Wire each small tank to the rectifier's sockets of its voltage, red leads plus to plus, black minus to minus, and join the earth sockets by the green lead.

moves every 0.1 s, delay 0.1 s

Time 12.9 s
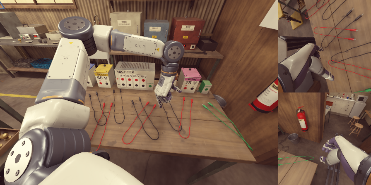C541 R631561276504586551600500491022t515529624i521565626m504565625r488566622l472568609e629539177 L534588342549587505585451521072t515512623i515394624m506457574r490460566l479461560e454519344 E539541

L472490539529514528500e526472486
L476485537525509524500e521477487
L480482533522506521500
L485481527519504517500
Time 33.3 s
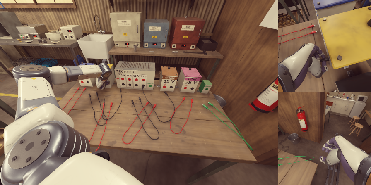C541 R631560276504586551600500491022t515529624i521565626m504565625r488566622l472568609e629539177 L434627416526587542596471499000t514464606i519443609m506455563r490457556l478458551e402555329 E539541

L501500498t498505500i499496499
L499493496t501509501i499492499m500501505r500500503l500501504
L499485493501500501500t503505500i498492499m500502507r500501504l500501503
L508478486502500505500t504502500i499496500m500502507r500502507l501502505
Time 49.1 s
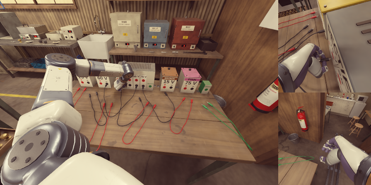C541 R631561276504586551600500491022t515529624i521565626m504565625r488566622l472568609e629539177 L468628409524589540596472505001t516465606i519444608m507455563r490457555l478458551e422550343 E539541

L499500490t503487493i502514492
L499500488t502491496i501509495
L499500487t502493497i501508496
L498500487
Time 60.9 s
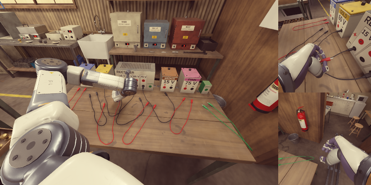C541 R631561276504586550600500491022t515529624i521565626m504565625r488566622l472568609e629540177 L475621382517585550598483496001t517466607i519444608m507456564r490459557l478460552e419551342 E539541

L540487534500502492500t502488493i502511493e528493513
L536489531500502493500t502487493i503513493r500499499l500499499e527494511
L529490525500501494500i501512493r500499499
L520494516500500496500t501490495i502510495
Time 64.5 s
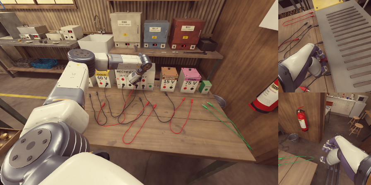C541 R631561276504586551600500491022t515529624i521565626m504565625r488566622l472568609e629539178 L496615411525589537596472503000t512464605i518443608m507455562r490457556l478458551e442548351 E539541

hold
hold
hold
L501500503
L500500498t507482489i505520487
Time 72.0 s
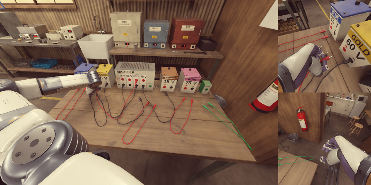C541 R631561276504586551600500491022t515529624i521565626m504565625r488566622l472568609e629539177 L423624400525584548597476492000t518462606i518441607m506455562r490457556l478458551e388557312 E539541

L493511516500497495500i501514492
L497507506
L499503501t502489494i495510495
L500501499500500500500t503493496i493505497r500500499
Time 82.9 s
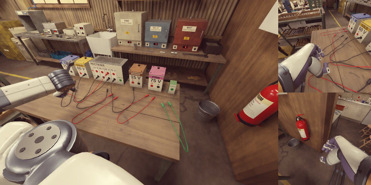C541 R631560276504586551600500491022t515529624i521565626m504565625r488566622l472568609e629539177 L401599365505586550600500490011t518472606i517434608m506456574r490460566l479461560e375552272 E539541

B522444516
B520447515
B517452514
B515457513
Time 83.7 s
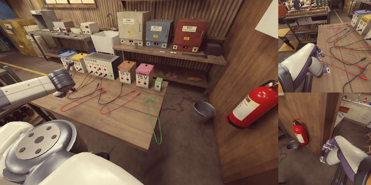C541 R631560276504586551600500491022t515529624i521565626m504565625r488566622l472568609e629539177 L401598364505586550600500490011t518472606i517434608m506456574r490460566l479461560e374552271 E539541

B503489503
hold
hold
L498501501500500500500
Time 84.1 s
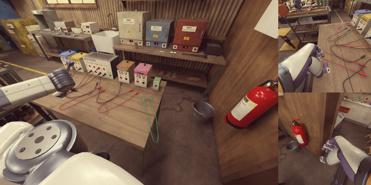C541 R631560276504586551600500491022t515529624i521565626m504565625r488566622l472568609e629539177 L401599365505586550600500490011t518472606i517434608m506456574r490460566l479461560e375552272 E539541

L500501501
hold
hold
hold
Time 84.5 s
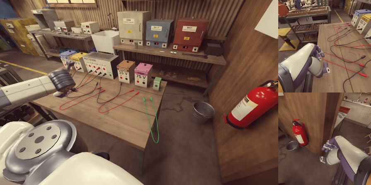C541 R631560276504586551600500491022t515529624i521565626m504565625r488566622l472568609e629539177 L401599365505586550600500490011t518472606i517434608m506456574r490460566l479461560e375552272 E539541

hold
hold
hold
L501500501
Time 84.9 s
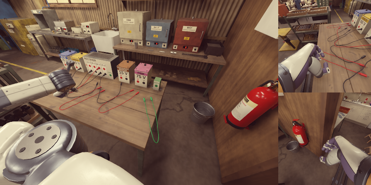C541 R631560276504586551600500491022t515529624i521565626m504565625r488566622l472568609e629539177 L401599364505586550600500490011t518472606i517434608m506456574r490460566l479461560e375552271 E539541

L506503505
L512507512
L522512523
L530516532e509505552
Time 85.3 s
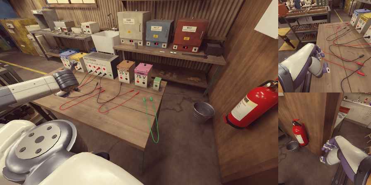C541 R631560276504586551600500491022t515529624i521565626m504565625r488566622l472568609e629539177 L405601369505586550600500490011t518472606i517434608m506456574r490460566l479461560e376552280 E539541

L537519538e515507562
L540520541500499500500e520507565
L540520541
L540520540
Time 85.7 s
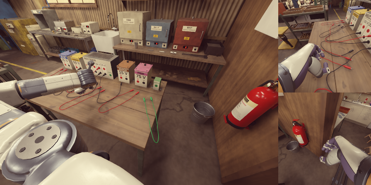C541 R631560276504586551600500491022t515529624i521565626m504565625r488566622l472568609e629539177 L421609385505586550600500491011t518472606i517434608m506456574r490460566l479461560e383554304 E539541

L540521540
L540520540
L540521540
L539520540
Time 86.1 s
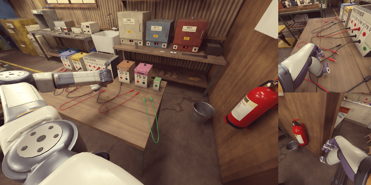C541 R631560276504586550600500491022t515529624i521565626m504565625r488566622l472568609e629539177 L436617400505586550600500491011t518472606i517434608m506456574r490460566l479461560e397556325 E539541

L540521541
L539520540501499500500e547507537
L539520539
L536517536
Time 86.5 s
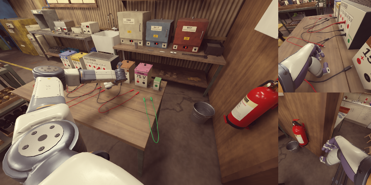C541 R631560276504586550600500491022t515529624i521565626m504565625r488566622l472568609e629539177 L452625416504586550600500492011t518472606i517434608m506456574r490460566l479461560e416559340 E539541

L528514528
L518509519
L509504509500500500500
hold
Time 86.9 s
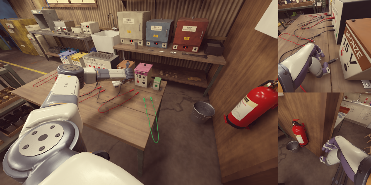C541 R631560276504586551600500491022t515529624i521565626m504565625r488566622l472568609e629539177 L460630425504586550600500492011t518472606i517434608m506456574r490460566l479461560e427562345 E539541

L499500500
L499500500
hold
hold
L500502505
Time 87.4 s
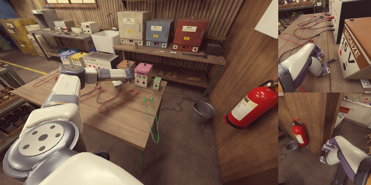C541 R631560276504586551600500491022t515529624i521565626m504565625r488566622l472568609e629539177 L460630425504586550600500492011t518472606i517434608m506456574r490460566l479461560e427562345 E539541

L500505511
L501510514
L502513514
L501514509
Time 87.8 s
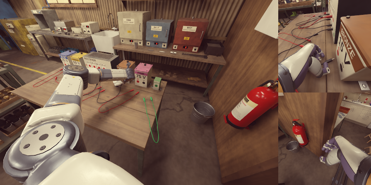C541 R631560276504586551600500491022t515529624i521565626m504565625r488566622l472568609e629539177 L461633430504586550600500492011t518472606i517434608m506456574r490460566l479461560e432564347 E539541

L500513504t500495500i501505500
L499509501
L500504500i501505500
Li500505500
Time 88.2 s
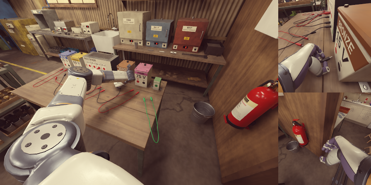C541 R631560276504586551600500491022t515529624i521565626m504565625r488566622l472568609e629539177 L461637431504586550600500492005t518467606i518439608m506456574r490460566l479461560e434566347 E539541

Li500505500
Lt499498500i500505500
Lt500497497i501504497m500500499r500500499l500500499
Lt501491495i502509494m500500497r500500497l500500497
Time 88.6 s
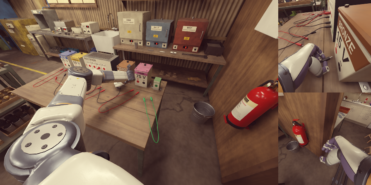C541 R631560276504586551600500491022t515529624i521565626m504565625r488566622l472568609e629539177 L461637431504586550600500492002t517467606i518442608m506456573r490460566l478461560e433565347 E539541

L500500500t501489493i502511492l501500497
L500494497500501500500t501492497i502509496m500500497r500500497
L501486493500501499500t501495498i501507497m500500497r500500497l501499498
L506476487500502498500m500500497l501500498
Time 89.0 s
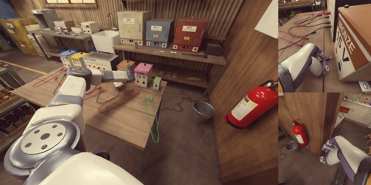C541 R631560276504586551600500491022t515529624i521565626m504565625r488566622l472568609e629539177 L461635429505586550600500491001t518465605i519443607m506456570r490460562l479460556e432564347 E539541

L513470482499503496500m500500497r500500497l500500498
L526475477498506494500m500500497l500500498
L537483476498508492500t501493497i502508496m500500497r500499497l500500498
L545494477498508491500t501491496i502509495m500500497l500499498
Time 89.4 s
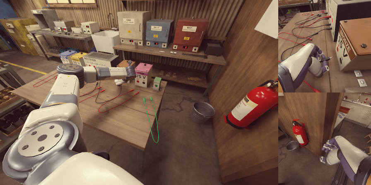C541 R631560276504586551600500491022t515529624i521565626m504565625r488566622l472568609e629539177 L470625421515586548598492484001t518466606i519443607m506456566r490460559l479460554e426561345 E539541

L548500480497508491500t500494498i501507497r500499498l500499498
L550504480497508491500m500499498r500499498
L549505481497508491500t501494497l500499499e513499505
L546505481498507492500r499499499l500499499
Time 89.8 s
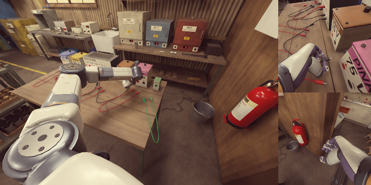C541 R631560276504586551600500491022t515529624i521565626m504565625r488566622l472568609e629539177 L490626413530585543594479474001t517466606i518443608m506455563r490458557l478459552e430561347 E539541

L542504484498507492500
L532503487498505494500
L522502491499504496500
L511501496
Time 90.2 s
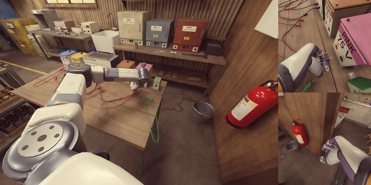C541 R631560276504586551600500491022t515529624i521565626m504565625r488566622l472568609e629539177 L504627407540583538590471468001t517465606i518443608m506455563r490458556l478458551e435561348 E539541

L504501499500501499500
L500500500
hold
hold
hold
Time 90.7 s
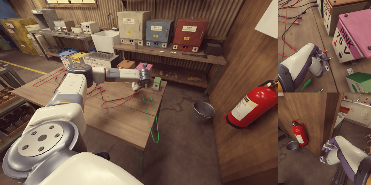C541 R631560276504586551600500491022t515529624i521565626m504565625r488566622l472568609e629539177 L505627407541583538590470467001t517465606i518443608m506455563r490458556l478458551e435562348 E539541

L502499507499499500500
L504499514498499501500
L506499516
L506500514
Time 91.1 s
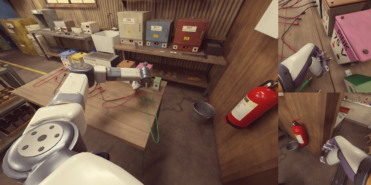C541 R631560276504586551600500491022t515529624i521565626m504565625r488566622l472568609e629539177 L506627411540584537590471469001t517465606i518443608m506455563r490458556l478458551e438562349 E539541

L505500511
L504500508
L502499506
L501500504
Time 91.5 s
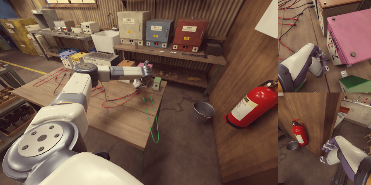C541 R631560276504586551600500491022t515529624i521565626m504565625r488566622l472568609e629539177 L508627415540584537590471469001t517465606i518443608m506455563r490458556l478458551e441562350 E539541

L501500503
Lt502492497i502509496r500499499
L501500502t502491496i502510495
Lt502489495i502511494
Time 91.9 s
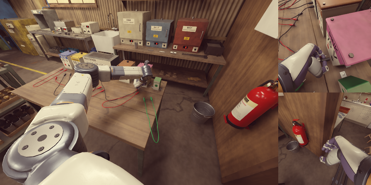C541 R631560276504586551600500491022t515529624i521565626m504565625r488566622l472568609e629539177 L508627415540584537590471469001t516465606i519444608m506455563r490457556l478458551e442562350 E539541

Lt502487494i502513493
Lt503486493i503514492
Lt503484491i503515490
L502500502t504478486i505521484
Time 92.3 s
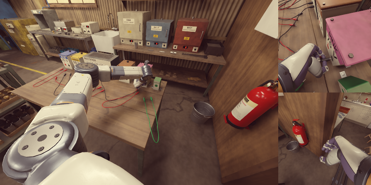C541 R631560276504586551600500491022t515529624i521565626m504565625r488566622l472568609e629539177 L508626415540584537590471469001t516465606i519444608m506455563r490457556l478458551e442562350 E539541

L503500504501500499500t505475483i506524481
L505500506
L506500508t505475483
L506499509t505475483
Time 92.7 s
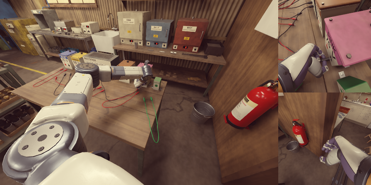C541 R631560276504586551600500491022t515529624i521565626m504565625r488566622l472568609e629539178 L509627417540583538590470469000t516464606i518443608m506455563r490457556l478458551e443562350 E539541

L507499510
L507499510
L507499510
L507499511
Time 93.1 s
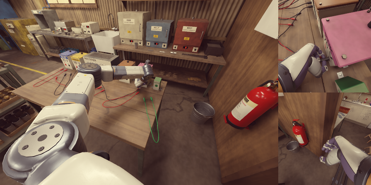C541 R631560276505586551600500491022t515529624i521565626m504565625r488566622l472568609e630539178 L510627419540584537590470469000t515464605i518443608m506455563r490457556l478458551e446563351 E539541

L507499511
L507499511
hold
L506499510501501500500
hold
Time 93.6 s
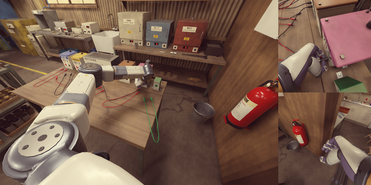C541 R631560276505586551600500491022t515529624i521565626m504565625r488566622l472568609e630539178 L510627419540584538590470469000t513463605i518442609m506455563r490457556l478458551e446563352 E539541

hold
L502499504
L499500499t506481489i505521486
L499500498t502493497i502508496
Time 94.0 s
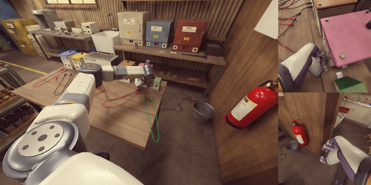C541 R631560276504586551600500491022t515529624i521565626m504565625r488566622l472568609e629539178 L510627419540583538590471469000t513464605i518443609m506455563r490457556l478458551e445563351 E539541

L499500498t499501499i500499500
Lt499503500i500497500
L499499498t499505500i499495500
L496495496500501501500t501508501i498491499m500501505r500502504l500502504
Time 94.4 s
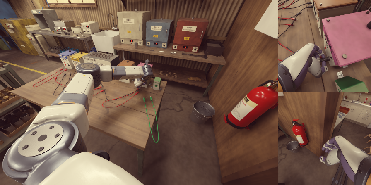C541 R631560276504586551600500491022t515529624i521565626m504565625r488566622l472568609e629539177 L509626418540583538590471468003t513466605i518440609m506455563r490457556l478458551e443563350 E539541

L492489495501503501500t503506501i499493499m500501506r500501503l500501503
L486487495502506503500t503502501i499497499m500500506r500502506l501502506
L482488495504510505500i500501499m500500506l501500503
L479492497505513508500t501499500m500500505l500500503
